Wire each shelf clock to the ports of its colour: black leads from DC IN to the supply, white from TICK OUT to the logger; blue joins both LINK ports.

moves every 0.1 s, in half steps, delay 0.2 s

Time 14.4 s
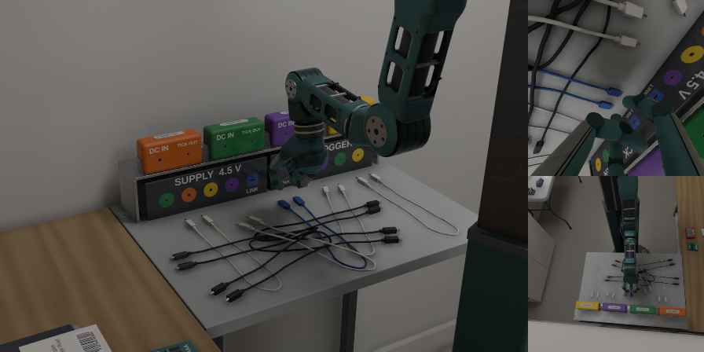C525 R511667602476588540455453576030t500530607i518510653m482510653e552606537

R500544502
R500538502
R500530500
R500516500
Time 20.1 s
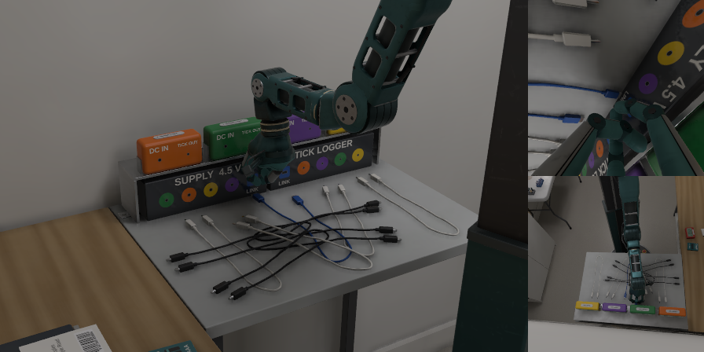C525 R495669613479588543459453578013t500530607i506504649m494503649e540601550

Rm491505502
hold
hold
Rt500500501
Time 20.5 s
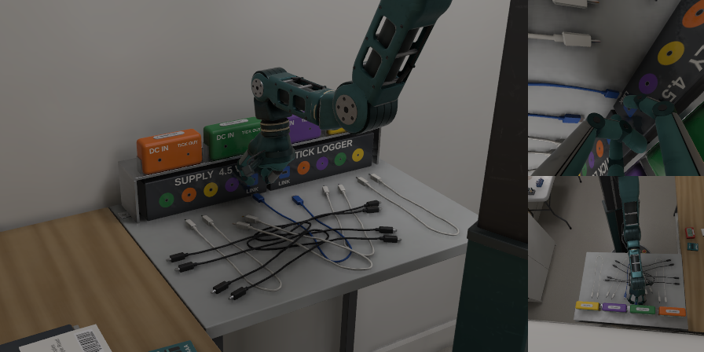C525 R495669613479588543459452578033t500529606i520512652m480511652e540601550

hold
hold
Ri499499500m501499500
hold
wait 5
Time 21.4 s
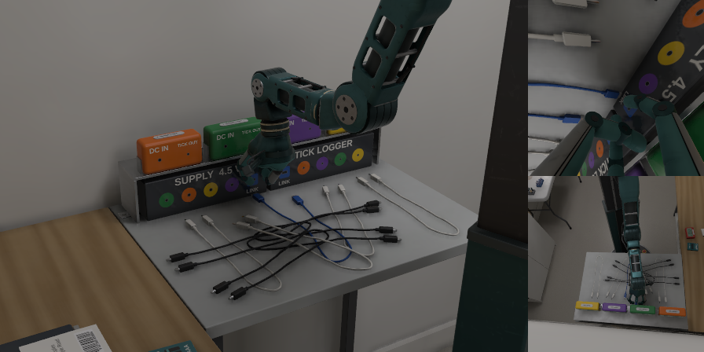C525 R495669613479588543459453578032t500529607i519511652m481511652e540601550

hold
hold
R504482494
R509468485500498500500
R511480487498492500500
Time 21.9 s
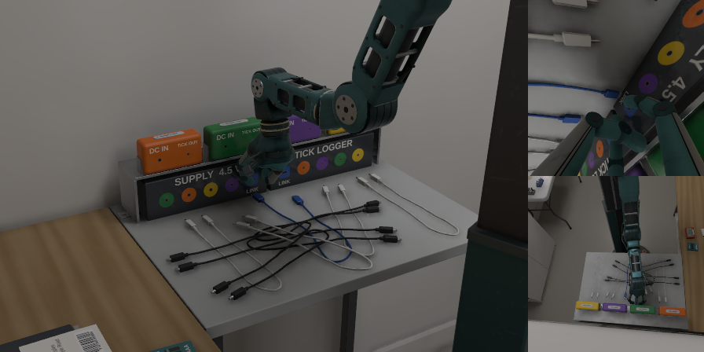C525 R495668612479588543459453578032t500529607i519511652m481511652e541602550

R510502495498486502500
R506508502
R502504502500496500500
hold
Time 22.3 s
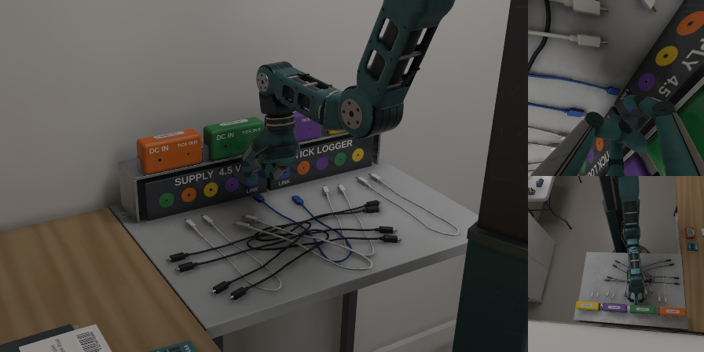C525 R497666611475588540454453575032t500529607i519511652m481511652e543603548

hold
hold
hold
hold
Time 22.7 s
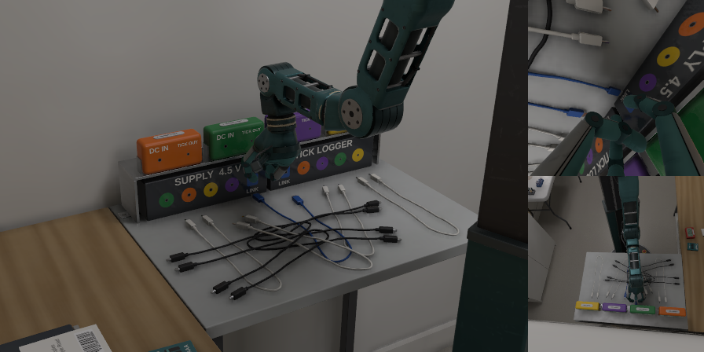C525 R497666611475588540454453575032t500529607i519511652m481511652e543603548

R500518500
R500538500
R500546500498500500500
R500544500
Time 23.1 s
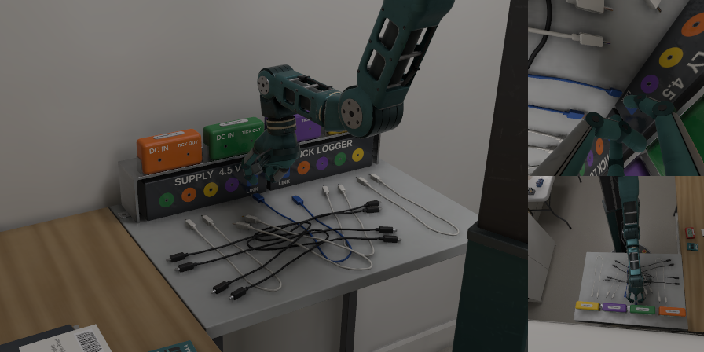C525 R497668611476588540454453575032t500529607i519511652m481511652e543602548

R502538500
R502530500
R500516500
hold
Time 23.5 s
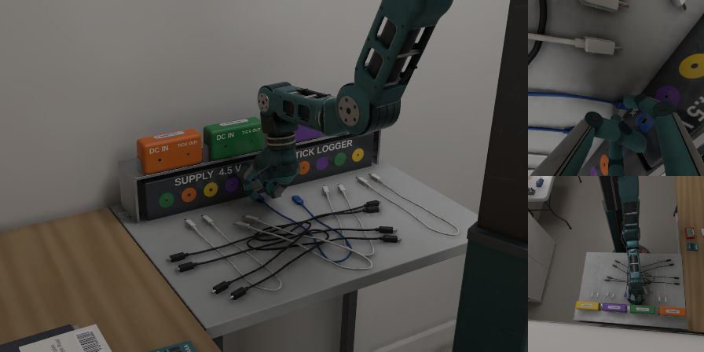C525 R497678611475589539454454575032t500529607i519511652m481511652e541602550

hold
R500500500
Ri491495500m508495500
Ri484491495m516491495
Ri483490494m516491494
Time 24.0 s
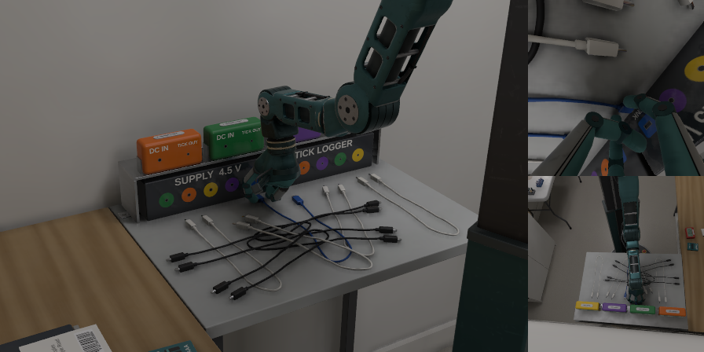C525 R497679611475589539454454575030t500529607i518510653m482510652e541602550

Ri485491493m515491493
Ri481489488m519489489
hold
hold
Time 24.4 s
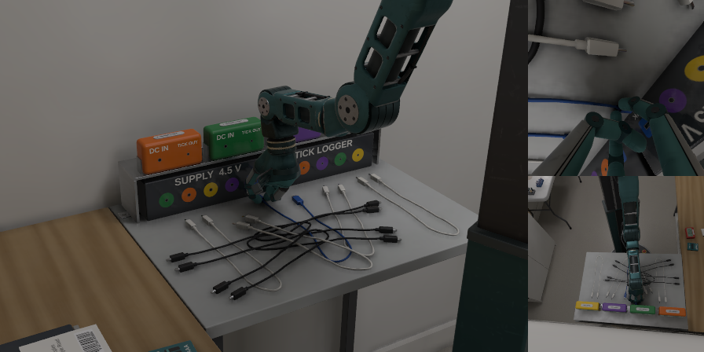C525 R497678611475589539454454575021t500529607i512507653m488507652e541602550

hold
hold
Rt500500499
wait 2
R505482492
R511460481
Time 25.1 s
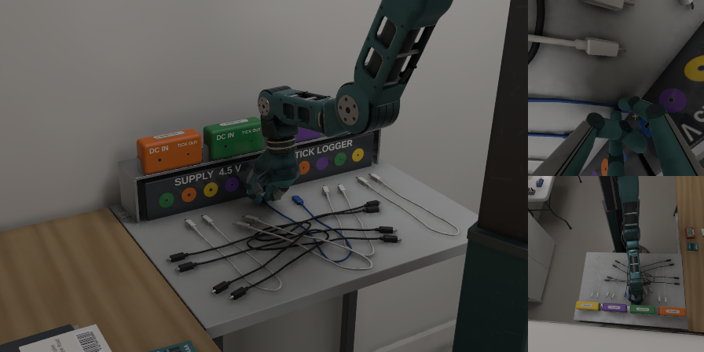C525 R497678611475589540454453575021t500529606i512507653m488507653e541602550

R518438467500502500500
R521432458500504500500
R510460475500504500500
R494500500500504500500
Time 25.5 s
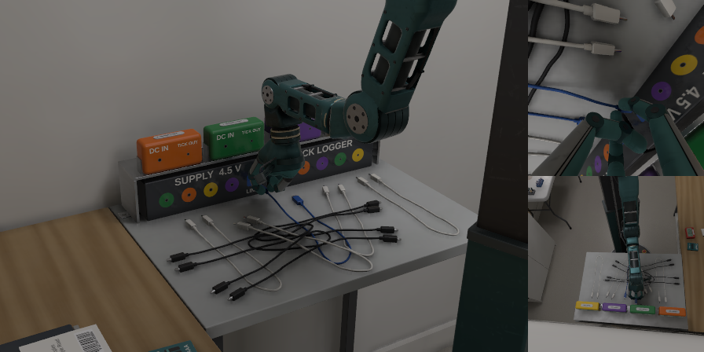C525 R500669606476589540454454576021t500529606i512507653m488507653e545604545

R482520523
R480522529500502500500
R487512521
R496504506
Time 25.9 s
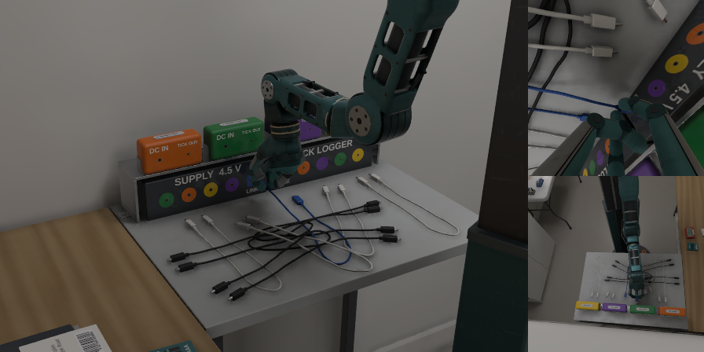C525 R498669607477589540456454577021t500529606i512507653m488507653e544603546

hold
hold
hold
hold
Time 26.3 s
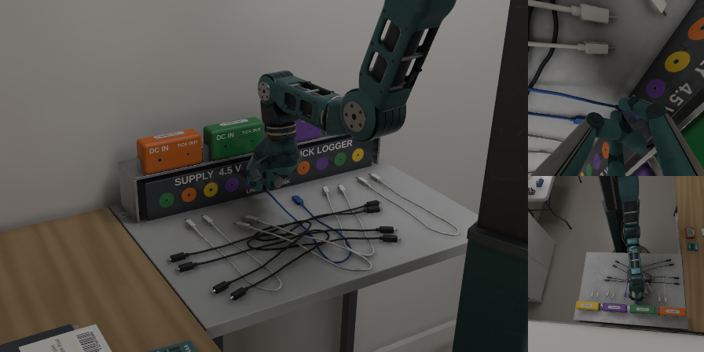C525 R498670608477588541456453577021t500529606i512507653m488507653e543603547

hold
hold
hold
R498500504498504500500
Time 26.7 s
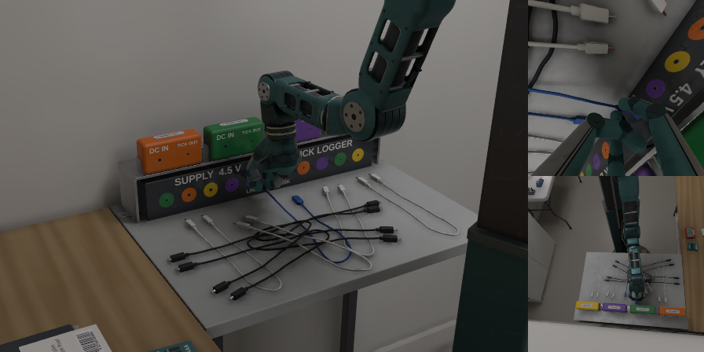C525 R498670608477588540456453577020t500529606i512507653m488507653e544603547

R495500508498506500500
R493500511
R495500510
hold
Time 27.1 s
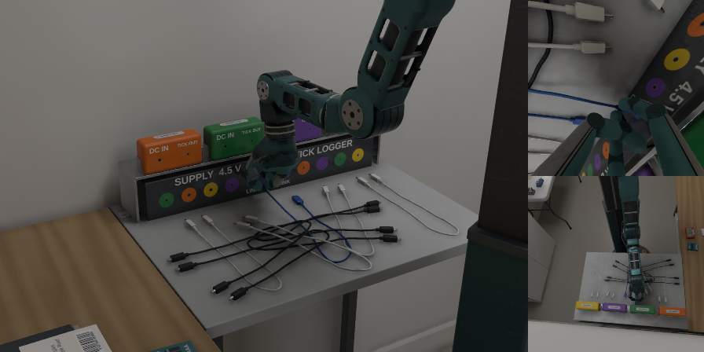C525 R497670609478589540458454579021t500529606i512507653m488507653e543603548

hold
hold
hold
R498500502
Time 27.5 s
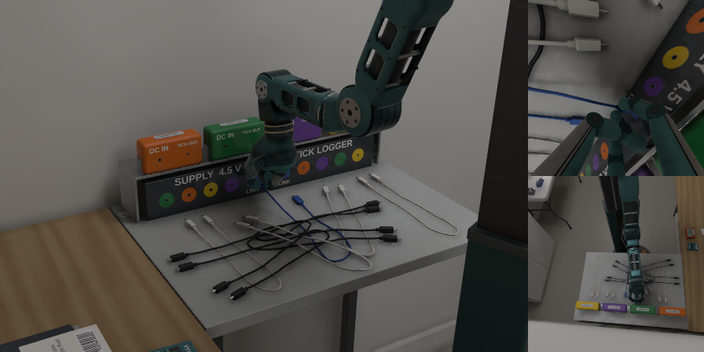C525 R497670610478589540458454578021t500529606i512507653m488507653e542602549

R494498506
R495498508
R495498508
R495498508
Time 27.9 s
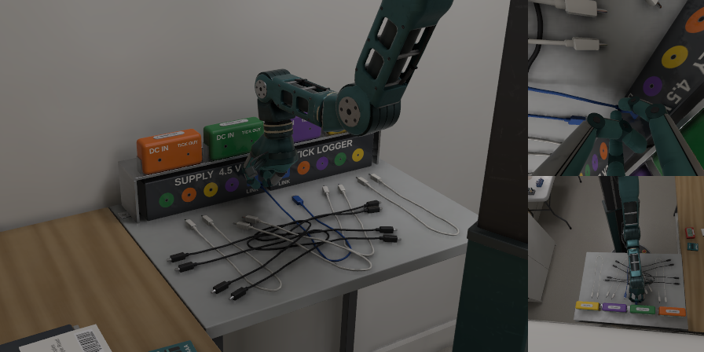C525 R496670611478589540458454579021t500529606i512507653m488507653e541602550

R495496510
R495496510
hold
hold
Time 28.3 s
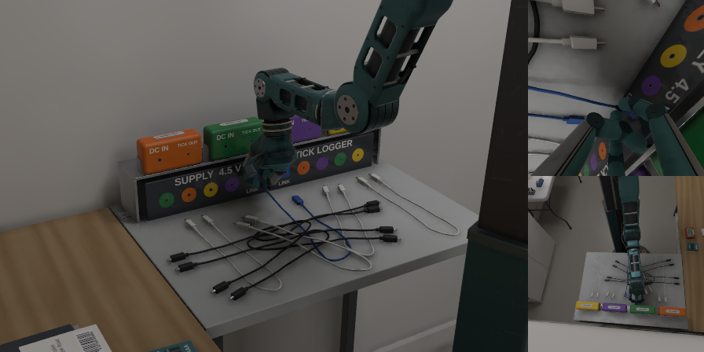C525 R496669611478589540458455579021t500529606i511507652m488507653e541601551

hold
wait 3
R493498511
R491498513502502502500
hold
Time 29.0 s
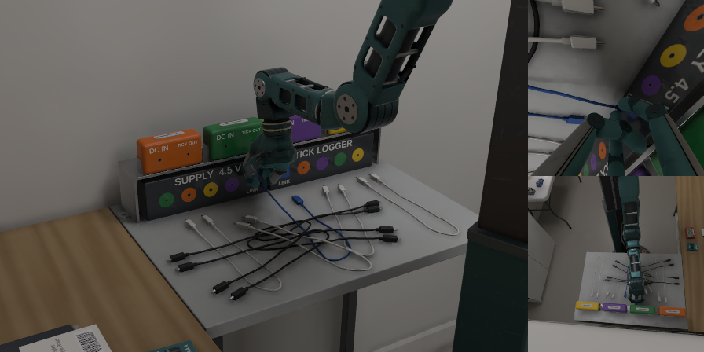C525 R496669611478589540458455579021t500529606i511507652m488507653e541601551

R493498511502500502500
hold
hold
hold
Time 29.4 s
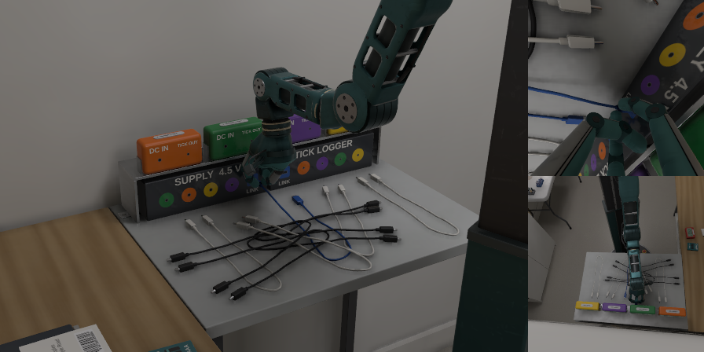C525 R495669612478589540459454579021t500529606i511507652m488507653e540601551

R496500506
R498502504
hold
hold
hold
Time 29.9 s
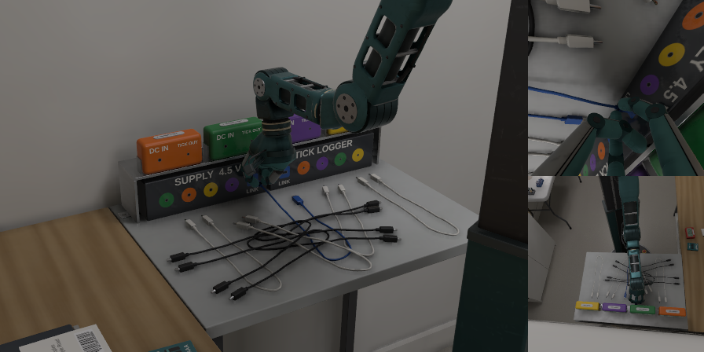C525 R495669612478589540459454579021t500529606i511507652m488507653e540601551

Ri500500498m501500498
Rt500500501i510506499m489506500
Rm490506499
Ri510506498m490506498
Ri506503501m495503500
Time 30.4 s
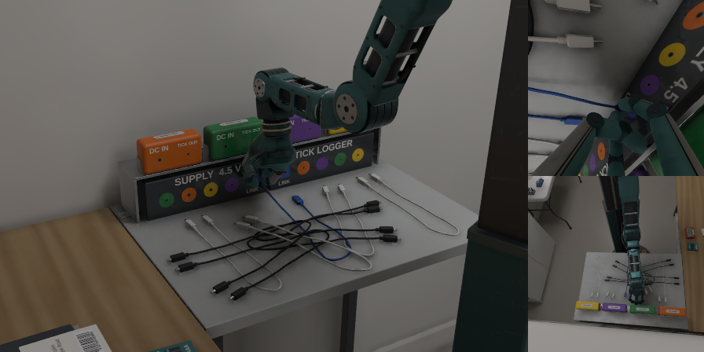C525 R495669612478589540459454579022t500529606i512507651m487507652e541601551

Ri501501502m499500501
Rt500500499m501499501
Ri498499501m502499501
hold
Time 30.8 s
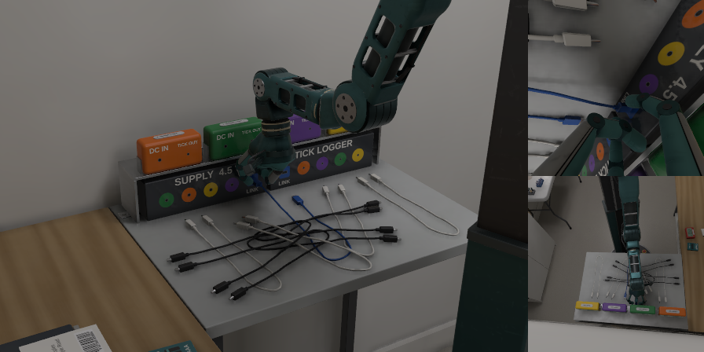C525 R495669613478589541459454579037t500529607i522513652m478513652e540601551

hold
Rt500500501
R500500500
hold
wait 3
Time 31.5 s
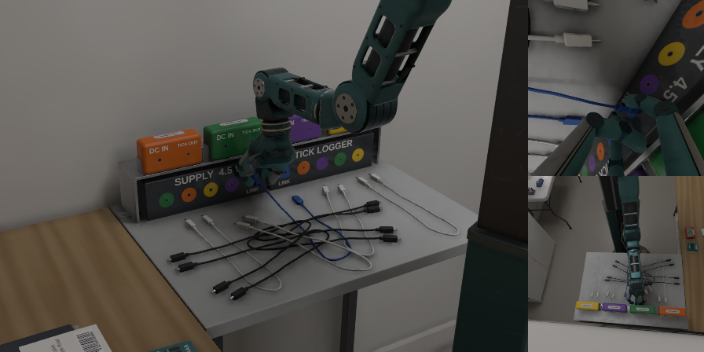C525 R495669613478589541459454579034t500529607i521512653m479512653e540601551

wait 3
R503506492
R505512486
R505510488
hold
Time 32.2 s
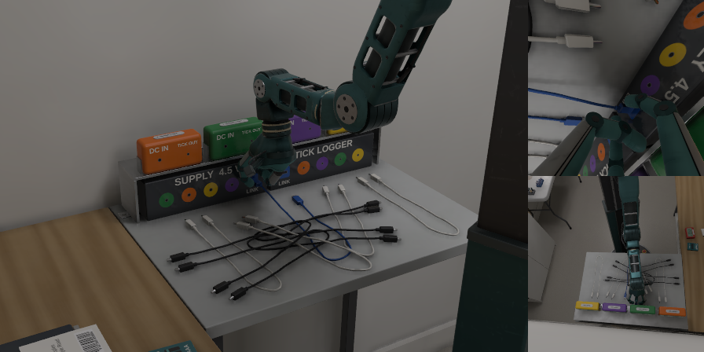C525 R496670612478589540459454579034t500529607i521512653m479512653e541601551

hold
hold
Ri492495500m509495500
Ri481489491m520489491
Ri479488488m521488488
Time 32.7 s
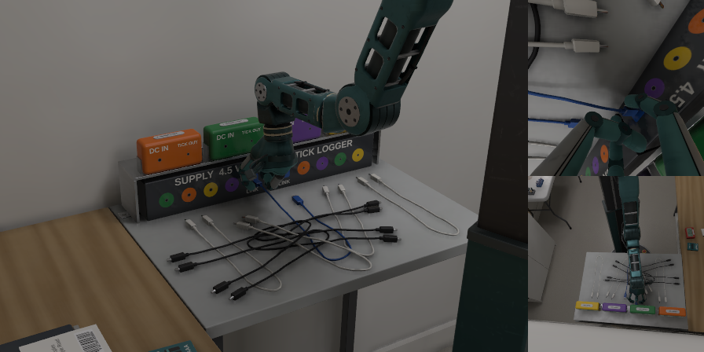C525 R496671611478589541459454579034t500529607i521512653m479512653e541602549

Ri480488487m520488487
Ri482489486m519489485
Ri481489485m519489485
hold
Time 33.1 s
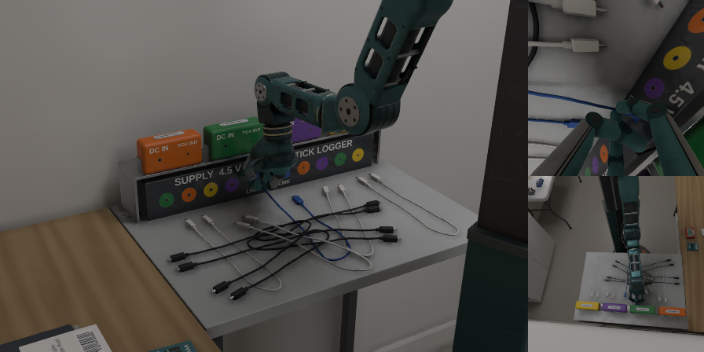C525 R496671611478589541459454579015t500529607i508504648m492505648e541602549

hold
Rt500500498
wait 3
R500502502
R500502504
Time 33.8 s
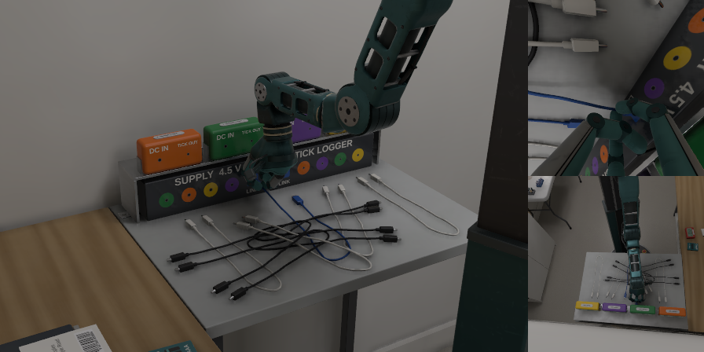C525 R496671611478589541459454579014t500529605i507504647m492504648e541602549

R498500506
R495498510t500500502
R493498515
R489498519t500501500
